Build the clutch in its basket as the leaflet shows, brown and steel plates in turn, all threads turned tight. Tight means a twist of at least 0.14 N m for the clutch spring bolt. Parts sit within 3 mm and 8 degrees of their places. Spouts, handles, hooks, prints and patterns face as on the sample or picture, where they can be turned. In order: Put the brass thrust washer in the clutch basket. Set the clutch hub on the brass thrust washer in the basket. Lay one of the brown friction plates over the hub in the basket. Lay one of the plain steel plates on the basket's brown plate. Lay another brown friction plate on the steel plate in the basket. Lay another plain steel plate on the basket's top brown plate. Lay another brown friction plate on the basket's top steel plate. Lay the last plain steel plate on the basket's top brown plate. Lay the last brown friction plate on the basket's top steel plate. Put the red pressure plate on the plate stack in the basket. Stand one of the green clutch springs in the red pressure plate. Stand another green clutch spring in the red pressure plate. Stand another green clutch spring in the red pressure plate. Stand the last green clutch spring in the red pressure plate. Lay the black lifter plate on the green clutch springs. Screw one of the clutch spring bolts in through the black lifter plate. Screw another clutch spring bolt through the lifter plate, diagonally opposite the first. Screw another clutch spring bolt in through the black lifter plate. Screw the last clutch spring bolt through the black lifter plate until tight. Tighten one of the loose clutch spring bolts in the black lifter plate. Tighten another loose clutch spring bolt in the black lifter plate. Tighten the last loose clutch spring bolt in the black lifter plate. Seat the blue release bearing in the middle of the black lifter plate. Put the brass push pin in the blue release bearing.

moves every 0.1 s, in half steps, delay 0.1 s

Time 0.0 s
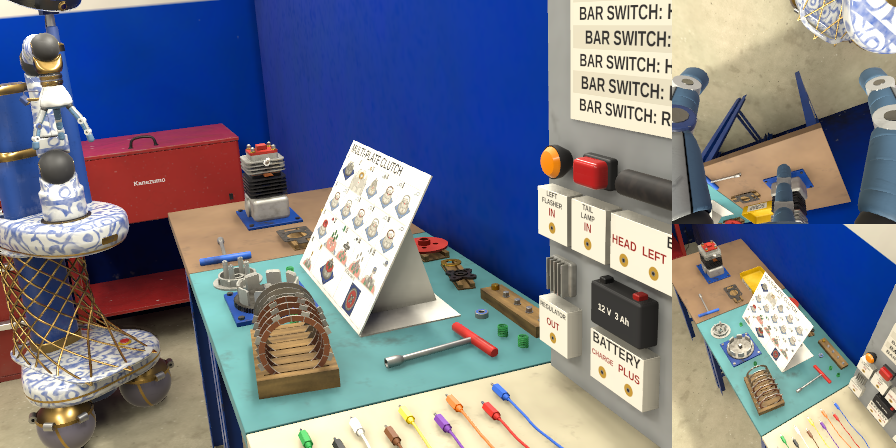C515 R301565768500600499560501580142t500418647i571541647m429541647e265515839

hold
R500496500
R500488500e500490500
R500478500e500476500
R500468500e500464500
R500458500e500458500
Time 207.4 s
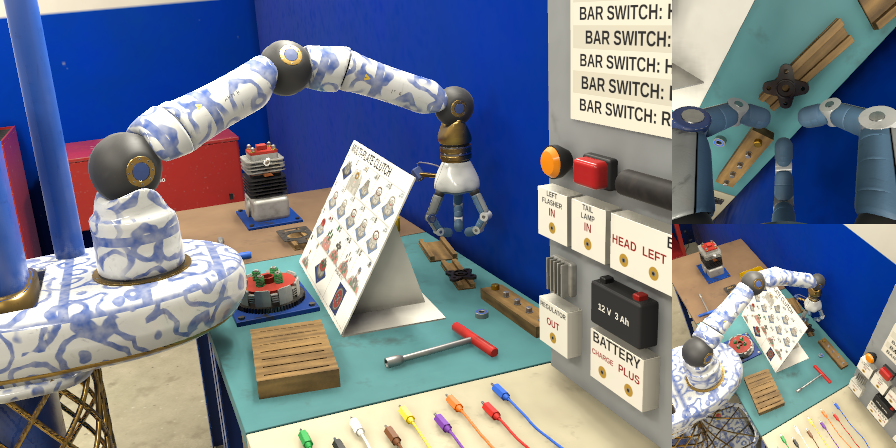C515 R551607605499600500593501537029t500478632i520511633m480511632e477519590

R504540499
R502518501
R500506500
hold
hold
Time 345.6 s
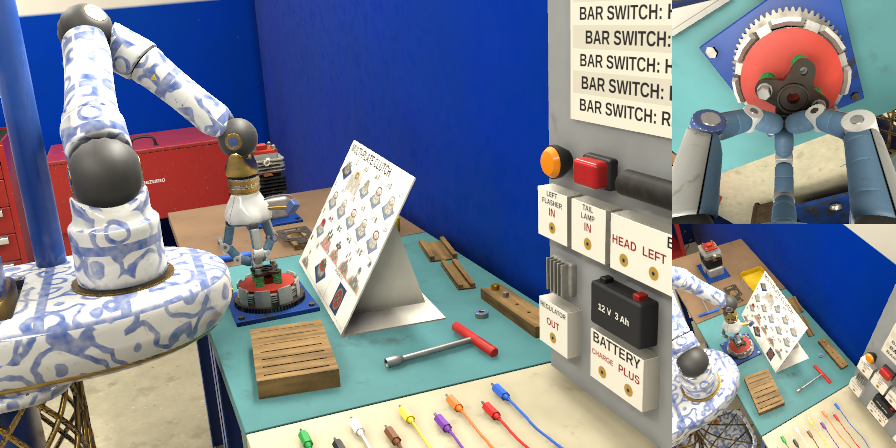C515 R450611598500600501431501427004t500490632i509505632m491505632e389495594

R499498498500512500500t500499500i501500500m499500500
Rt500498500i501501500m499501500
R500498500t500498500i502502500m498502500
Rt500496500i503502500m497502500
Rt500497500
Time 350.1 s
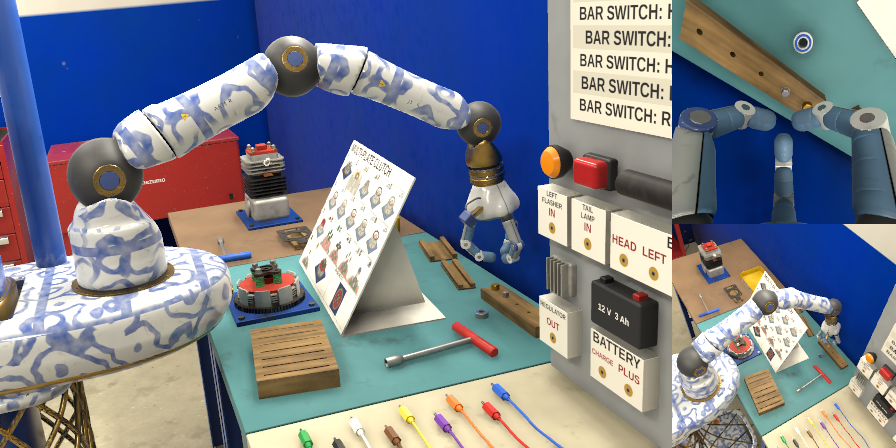C515 R565609569514599505460501592018t500483633i514508632m485508632e481515559

R498542501
R498520499
hold
hold
hold
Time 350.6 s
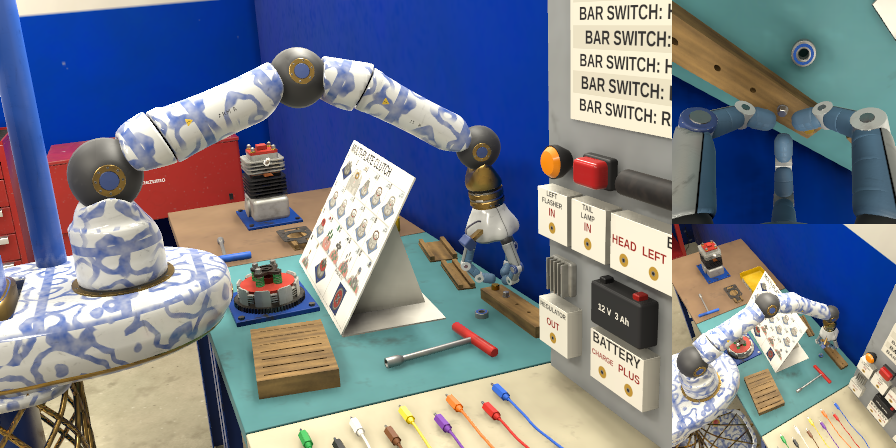C515 R565617569514599505460501592018t500483633i514508632m485508632e483520559

R504506501
R507514502
R507524504
R508528506499500498500
R506526505
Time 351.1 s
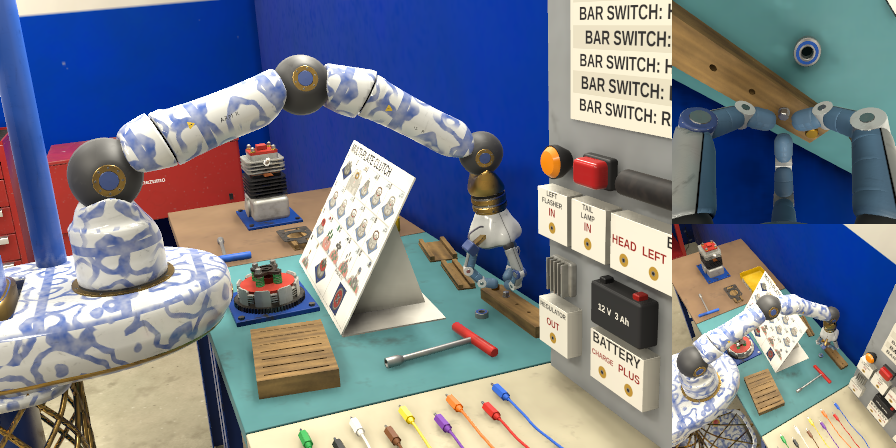C515 R566620570514599505460501592018t500483633i514508632m485508632e484523559

R503522503t500503500i498499500m502499500
R502516499t500502499i498499499m502499499
R500510500t500505498i495497497m506497497
R500504500t500501500i499499500m501500500
Rt500503499i497498498m503498498
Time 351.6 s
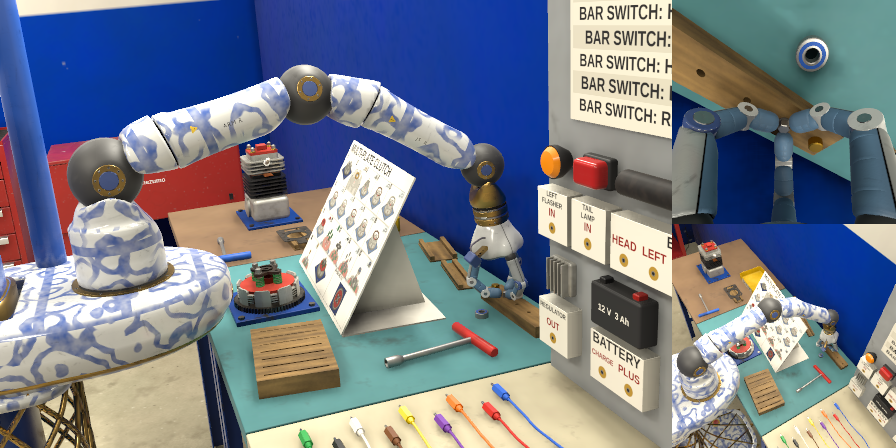C515 R567625570515599505460502592010t500487631i511507631m488506631e485527559

Rt500500501i500500502m500500502
Rt500504501i497498502m503499502
hold
Rt500499500i501500500m500500501
Rt500502497i497498497m504498496
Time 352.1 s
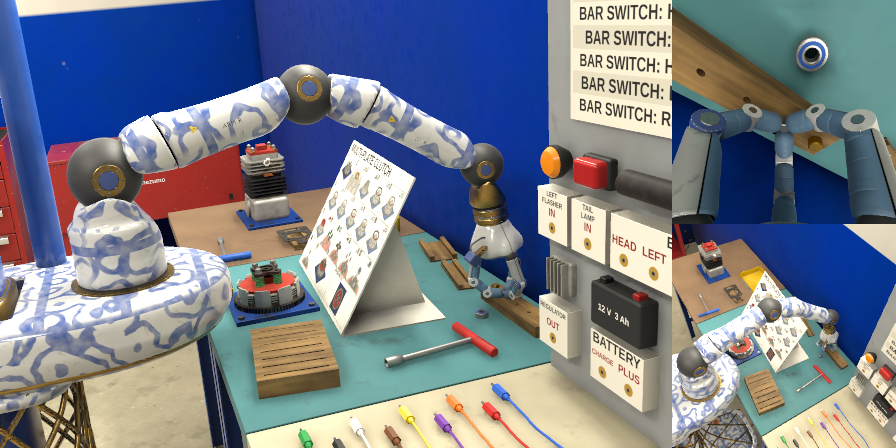C515 R567625570515599505460502592007t500489633i509505633m490506633e485527559

Rt500505495i493496494m508495493
Rt500508495i490495493m510494492
hold
Rt500506496m508495494
hold
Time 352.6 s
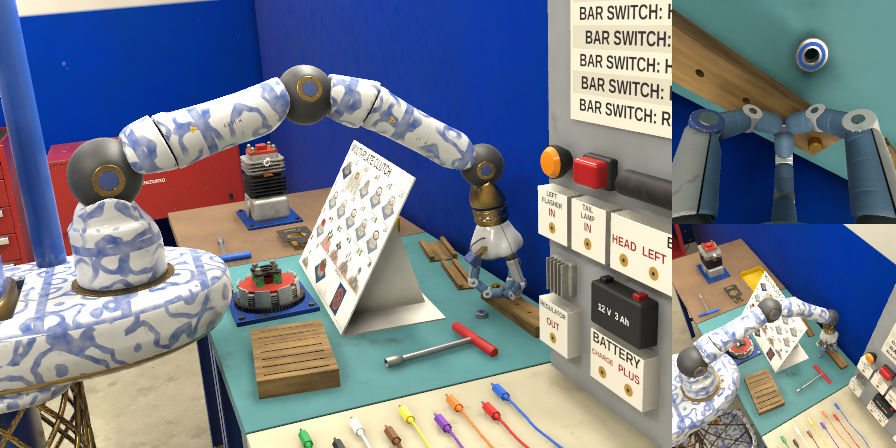C515 R567625570515599505460502592005t500489631i509505632m491505631e485527559

hold
R500494500
R500488500
R497476497
R493466492
R482458476
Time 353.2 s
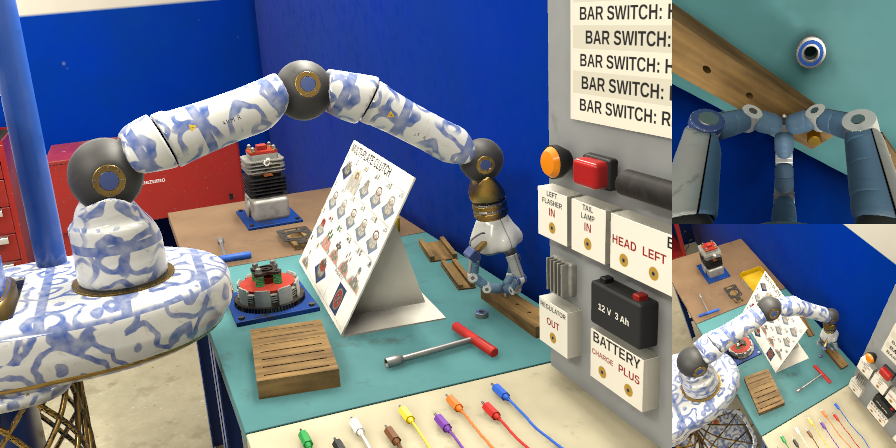C515 R567622570515599505460502592005t500489631i509505632m491505631e485525559

R469458459
R453464439
R442472425e472426475
R436476419
R434476418
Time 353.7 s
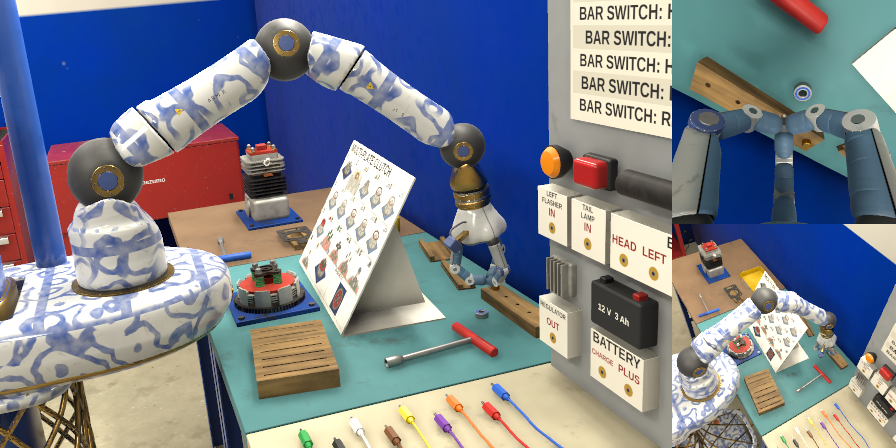C515 R556613556516599505460502592005t500489631i509505632m491505631e479508555

R428478421i490495492
R424480427499498502500
R417482437
R411484445499496502500e457446469
R405486455e453448474
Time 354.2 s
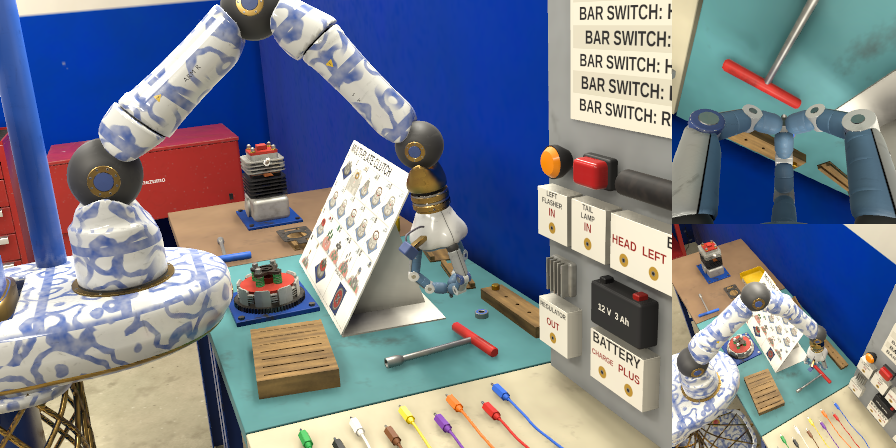C515 R536608537516599505459502591005t500489631i509505632m491505631e470491544

R401486463499494502500e450450473
R399486470499492502500e448452474
R398488478499490502500e446456474
R407492495499484504500e451464481
R412494514499474504500e453472491
